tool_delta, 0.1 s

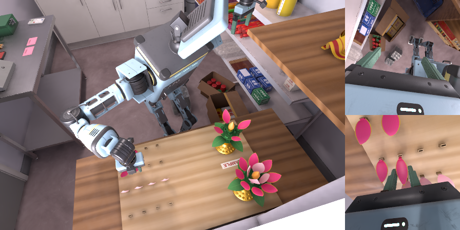R -229 821 293, 0 100 -1, 97 0 26, 30. L 331 549 975, 0 100 0, -76 0 -65, 110. Base. Camera 890, -6 81 59, 100 7 0

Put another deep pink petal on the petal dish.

R497517480500500497498 L500500500
